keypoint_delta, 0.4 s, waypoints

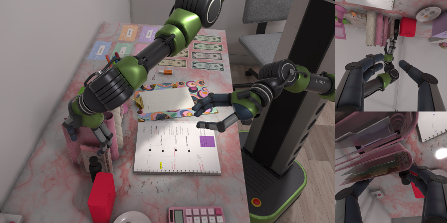R -199 617 519, -11 99 0, 93 10 -36, 73, tips 0 -45 145, 12 47 147, -12 43 147. L 105 519 531, -94 34 -8, 9 0 -100, 33, tips 0 26 145, 12 -24 147, -12 -24 147. Camera 773, 2 69 73, 100 -4 0

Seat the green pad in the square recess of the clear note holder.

R501487499495500501503501498t500499500i500498500m500502500 L500500500500500495500500504t500499500i500500500m500500500
